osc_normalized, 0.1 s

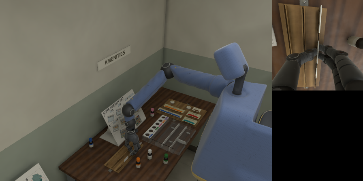R 669 -31 26, -7 1 -100, -100 0 7, 0, tips 0 -10 176, 15 9 178, -15 10 178. Base. Camera -95 1083 1365, 47 -72 -52, -84 -55 0

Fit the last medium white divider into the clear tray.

[0.000, 0.000, 0.031, 0.000, 0.000, 0.000, 1.00, 0.000, 0.000, 0.000, 0.000, 0.000, 0.000, 0.000, 0.000, 0.000, 0.000, 0.000, 0.000]
